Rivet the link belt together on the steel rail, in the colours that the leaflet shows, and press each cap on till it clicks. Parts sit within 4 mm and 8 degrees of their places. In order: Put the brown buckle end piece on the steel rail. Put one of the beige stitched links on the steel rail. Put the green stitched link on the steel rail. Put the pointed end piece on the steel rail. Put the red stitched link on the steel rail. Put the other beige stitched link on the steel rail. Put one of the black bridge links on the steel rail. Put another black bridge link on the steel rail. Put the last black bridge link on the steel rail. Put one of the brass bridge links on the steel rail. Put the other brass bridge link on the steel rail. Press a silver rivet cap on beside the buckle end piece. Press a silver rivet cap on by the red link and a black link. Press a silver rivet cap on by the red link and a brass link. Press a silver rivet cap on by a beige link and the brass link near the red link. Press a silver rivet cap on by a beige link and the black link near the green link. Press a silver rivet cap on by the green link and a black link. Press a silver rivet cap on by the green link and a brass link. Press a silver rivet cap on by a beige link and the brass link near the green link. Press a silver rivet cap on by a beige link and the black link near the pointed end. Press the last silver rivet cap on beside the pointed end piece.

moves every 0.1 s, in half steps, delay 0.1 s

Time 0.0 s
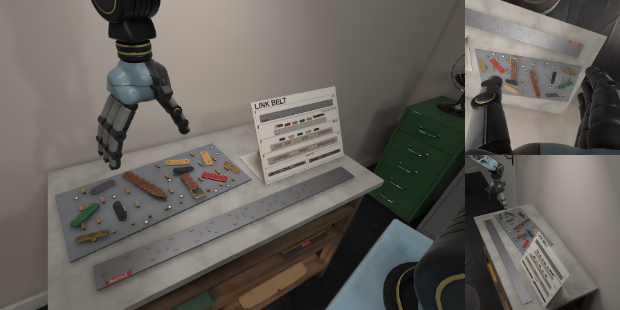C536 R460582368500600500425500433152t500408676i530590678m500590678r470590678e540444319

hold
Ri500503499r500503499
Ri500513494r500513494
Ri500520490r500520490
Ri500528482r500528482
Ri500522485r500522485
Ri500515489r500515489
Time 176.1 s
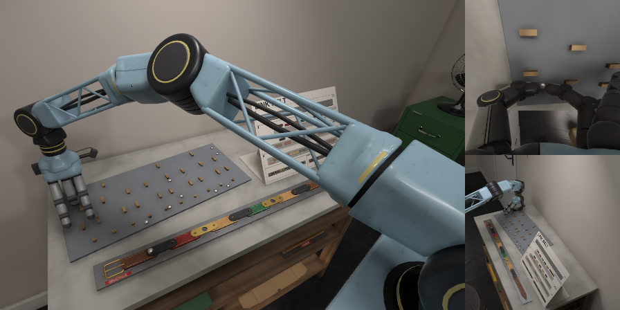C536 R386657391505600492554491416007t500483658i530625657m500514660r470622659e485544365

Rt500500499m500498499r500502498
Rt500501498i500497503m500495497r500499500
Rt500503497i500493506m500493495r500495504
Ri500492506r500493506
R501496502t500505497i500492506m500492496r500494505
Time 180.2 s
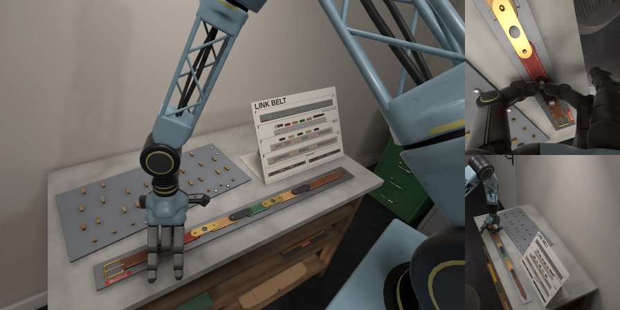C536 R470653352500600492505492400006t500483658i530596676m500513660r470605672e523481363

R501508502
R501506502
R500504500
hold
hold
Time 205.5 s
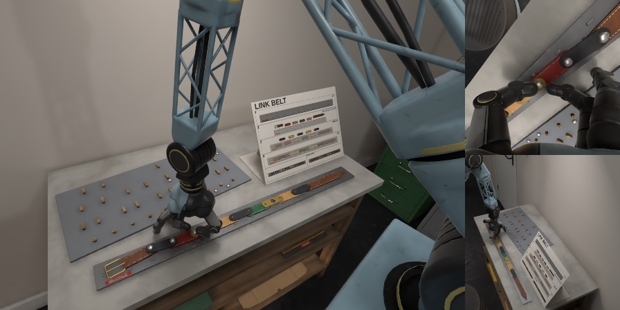C536 R483654362499600500404499529014t500480656i530598675m500517660r470597675e509473344

hold
hold
R500500500501500502500
R500500500503500505500
R500500500502500506500
R502500499502500506500t500500501
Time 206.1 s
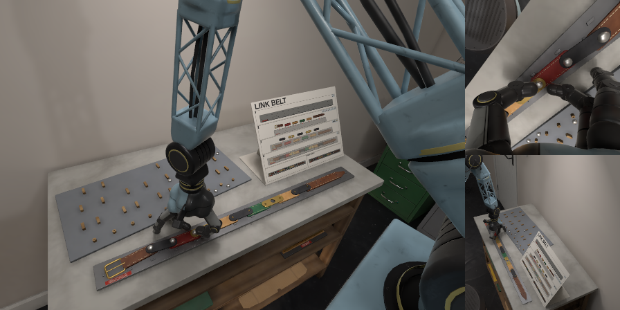C536 R483654362497600501405496530015t500480656i530598675m500517660r470597675e510473344

hold
hold
hold
hold
R498502501t500496501i500510495m500504500r500510494
R499502503t500494501i500516491m500505500r500517490
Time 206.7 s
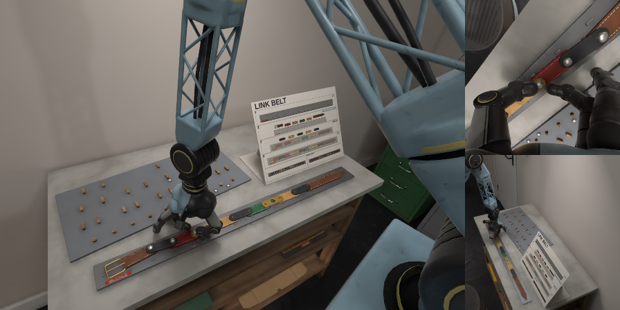C536 R483654362495600502405494530014t500480657i530598675m500517660r470597675e511472345

Rt500493502i500516490r500516490
R502500503t500493503i500516489r500515490
Rt500493503i500512490r500512491
R504502502499500498500i500509493
R507502503t500493504i500504496r500506495
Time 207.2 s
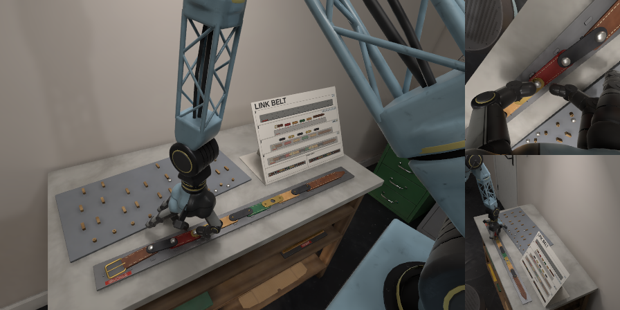C536 R483654362495600502405494530022t500477657i530621660m500522660r470620661e511473345

R507500503500500500500t500493504i500505496
Rt500492504r500502498
Rt500492504
Ri500501499r500501499
Rt500491504
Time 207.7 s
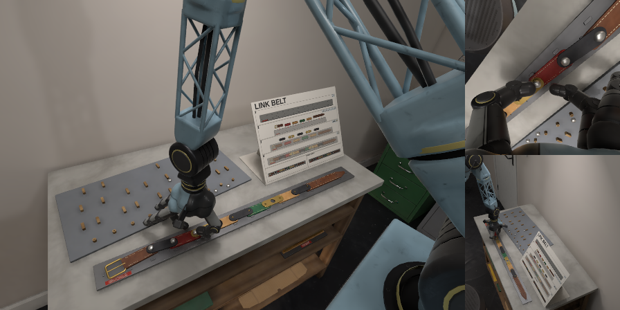C536 R483654362495600502405494530023t500476657i530625657m500522660r470624657e511473345

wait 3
R508500502499500503500t500491504
hold
R508500502500500504500t500491504
Rt500490504
R508498502499500503500
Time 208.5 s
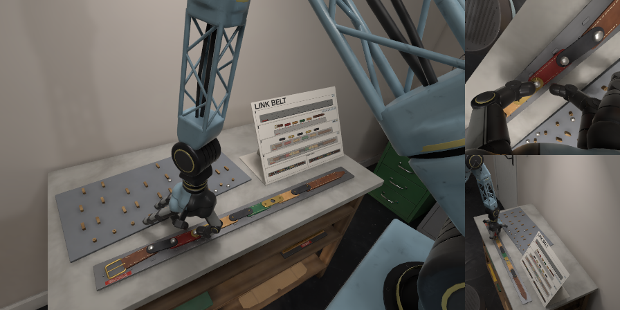C536 R482654362492600502405492530024t500475658i530625657m500522660r470624657e513472346

hold
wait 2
R507500500
R504500500
hold
R503500498
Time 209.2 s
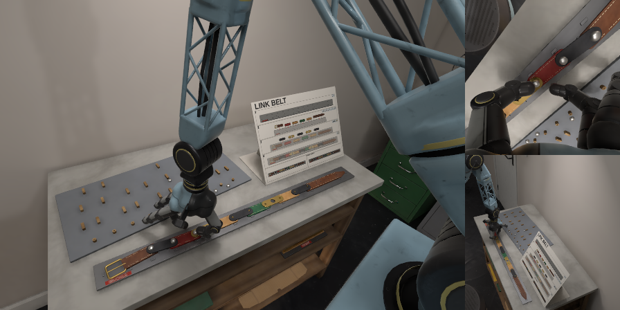C536 R482653362491600502405491530025t500474659i530625657m500522660r470624657e513472347

R503500498
R503500498t500493502
R503500498
Rt500494502
Rt500495502
hold
Rt500496501
Rt500497501
hold
R506500498t500498501
R509500499
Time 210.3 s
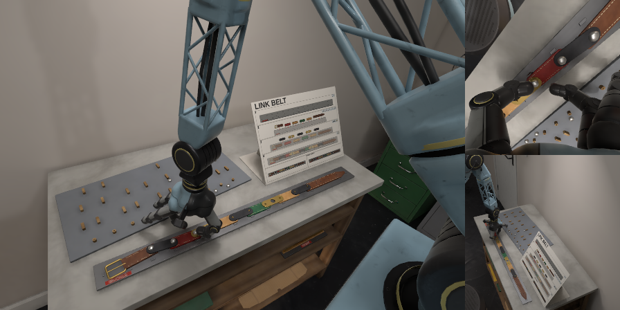C536 R482653362491600502405491530026t500473659i530625657m500522660r470624657e513472346

R509500499t500498501
R510500501t500498501
R510500501500508500500
R509498504500514500500
R508498505500518500500
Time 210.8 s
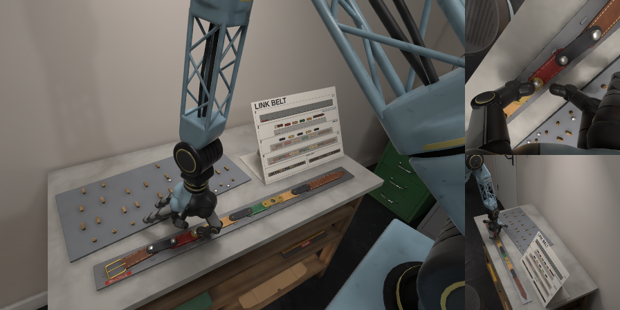C536 R482654362491600502407491534024t500475658i530625657m500522660r470624657e513472346

R508498505500520500500
R509500504500518500500
R509500504499516498500
hold
hold
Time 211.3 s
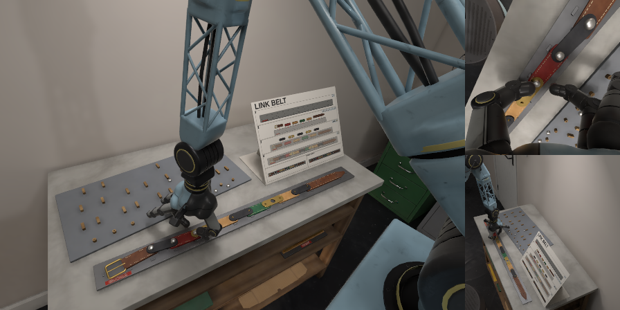C536 R483654363491600503412491547024t500475658i530625657m500522660r470624657e512472345

R507498503
hold
R507498503500492500500
R506498501500484500500t500496501
R504500500500478500500
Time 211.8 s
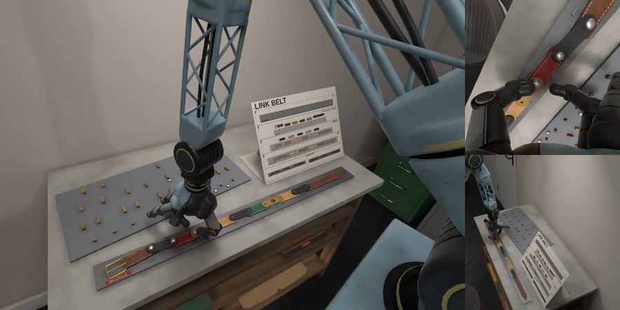C536 R483654363491600503410491543024t500475658i530625657m500522660r470624657e513472346

R504500500502476499500
R504498500502476499500t500495501
R503498498499476498500
R505498497499474498500
R505500497499476498500
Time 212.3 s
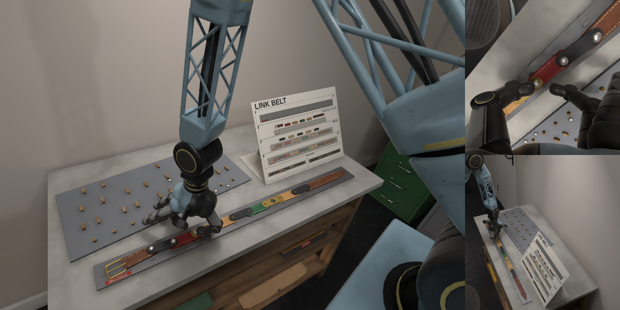C536 R482654362491600501403491523024t500475658i530625657m500522660r470624657e514472347

R505498497500480500500
R506498498500484500500
R506498498500490500500
R506498498499496498500
hold
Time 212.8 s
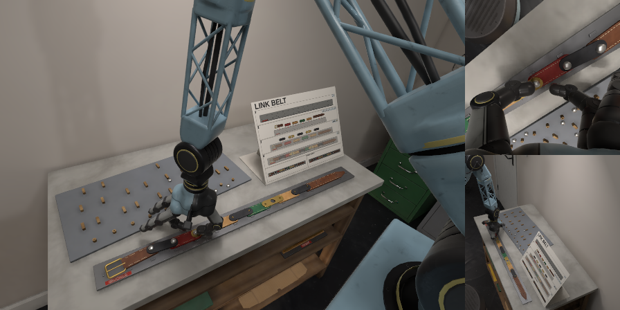C536 R482654362491600501401491511024t500475658i530625657m500522660r470624657e515472348

hold
R506498498499500503500
hold
R504498500500500504500
R503498498500500504500
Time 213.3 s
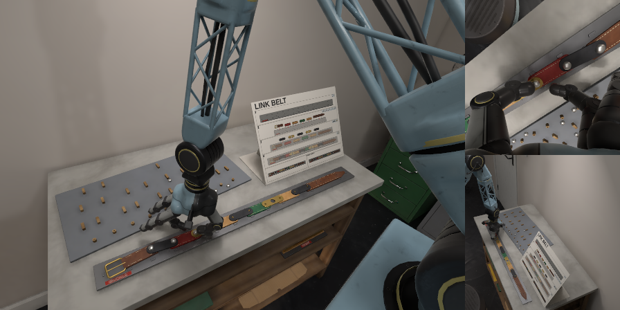C536 R482653362489599501401489511025t500474658i530625657m500522660r470624657e516472349

R503498498499500506500
R502498499499498506500
R502498499500498504500
R502498499500500504500
Rt500498501
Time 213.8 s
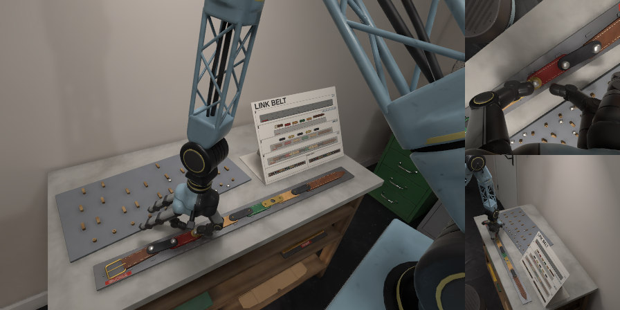C536 R482653362484599501402484511026t500473658i530625657m500522660r470624657e519472351

R503500498
hold
Rt500499501
hold
Rt500499501
R502498499t500500501
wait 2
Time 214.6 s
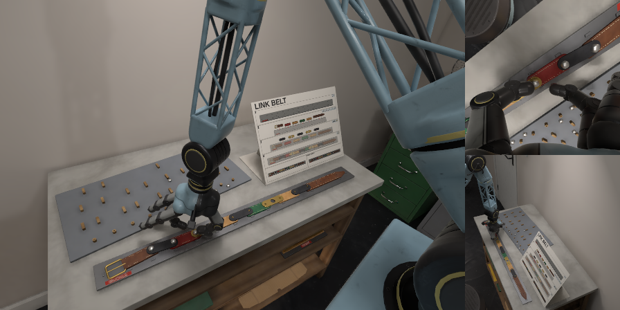C536 R482653362484599501402484511025t500474659i530625657m500522660r470624657e519472351

R500498500
hold
R500496500t500500499
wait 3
Rt500501498
R500496500
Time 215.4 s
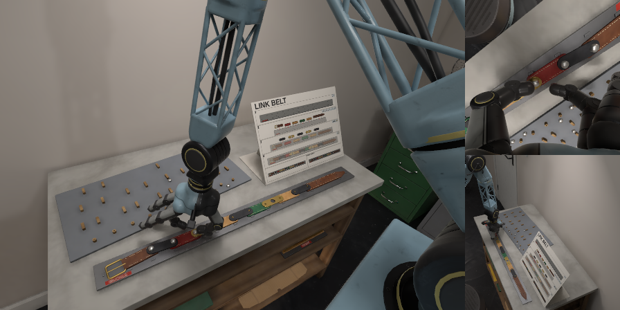C536 R482652362484599501402484511025t500473659i530625657m500522660r470624657e520472351

hold
Rt500501499
R500498500
Rt500502499
R500496500
hold
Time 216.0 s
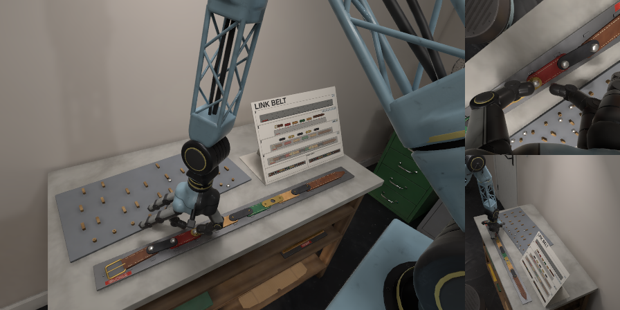C536 R482652362484599501402484511025t500474658i530625657m500522660r470624657e520471351

hold
hold
R500500500
R500502500501500497500
R500504500
R498504501500500496500t500502499
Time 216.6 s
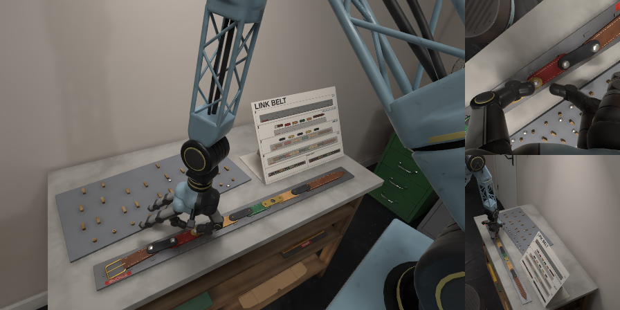C536 R482652362485599501402485511024t500474658i530625657m500522660r470624657e519471350

R501504502500500496500
R500504500500500496500
R499504498501500494500
R500504500
R500506500500500496500
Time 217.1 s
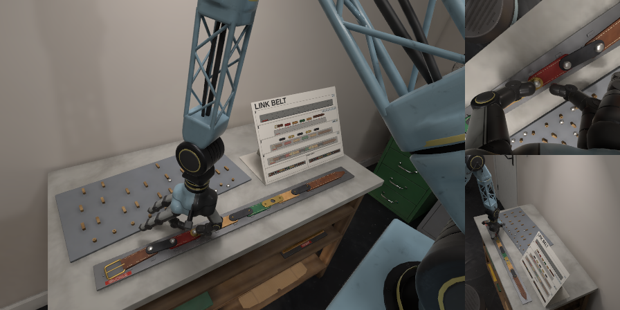C536 R482653362489599501401489511023t500475657i530625657m500522660r470624657e516472349

R500506500500500496500t500501500
R498506501500500496500t500499500
R497506499501500494500t500499501
R498506501
Rt500498502
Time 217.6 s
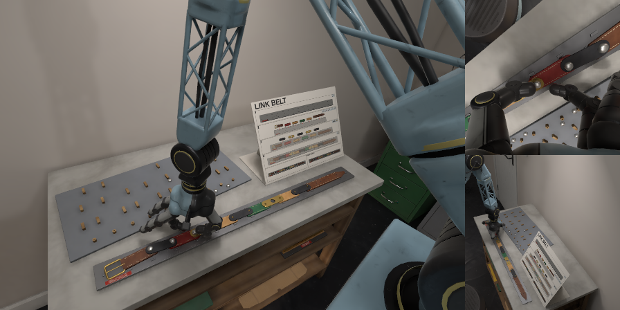C536 R482654362493600501401493511023t500476656i530625657m500522660r470624657e513473347

R500500500t500498503
R500500500499500503500
hold
Rt500498503
Rt500497503
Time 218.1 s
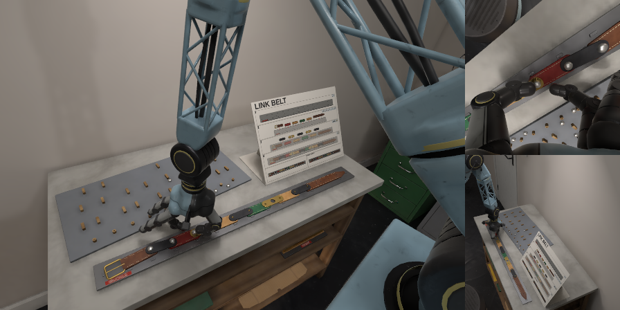C536 R482654362492600502401492511023t500476657i530625657m500522660r470624657e512472346

hold
Rt500497503
hold
R502504499499500503500t500496503
hold
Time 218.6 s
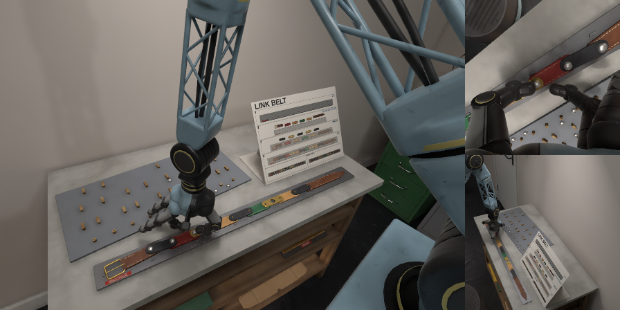C536 R482654362492600502401492511023t500475658i530625657m500522660r470624657e513472346

R502506496
R504506495
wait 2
Rt500495503
R502506496
Rt500494503
Rt500494504
R504506495
R505506497t500493504
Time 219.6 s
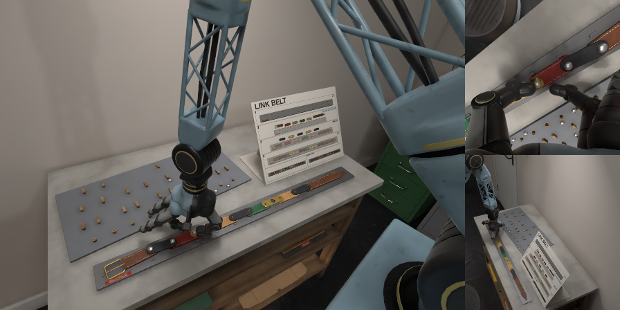C536 R482654362491600502401491511023t500476657i530625657m500522660r470624657e513472347

R508506497
hold
R508504497
R509504499t500493504
R511504498
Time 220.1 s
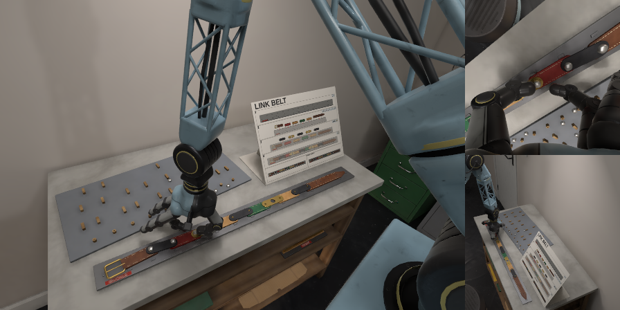C536 R483654362491600502401491511023t500476657i530625657m500522660r470624657e514472347

R511504498
R511504498t500492504
R512504500t500491504
R512504500t500490504
R513504499
Rt500489505
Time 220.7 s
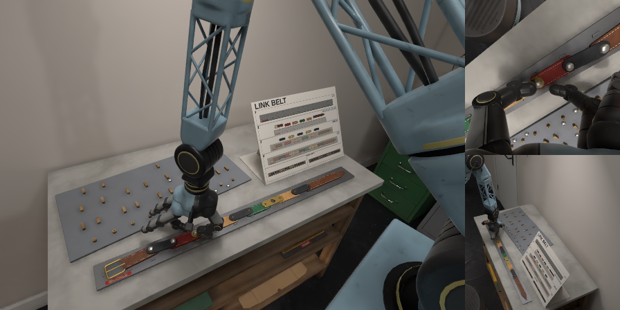C536 R483654361491600502401491511022t500477657i530625657m500522660r470624657e514472347

R512504500t500488505
Rt500487505
hold
Rt500486506
Rt500485506
hold
Rt500484506
R513508501
R514508500t500483506
R515510502
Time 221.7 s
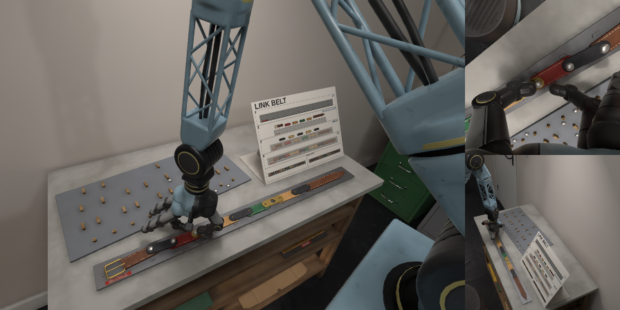C536 R483654361491600502401491511022t500477656i530625657m500522660r470624657e514473347

R517510501t500482507
R520508502
R521508503t500481508
R524508504t500480508
hold
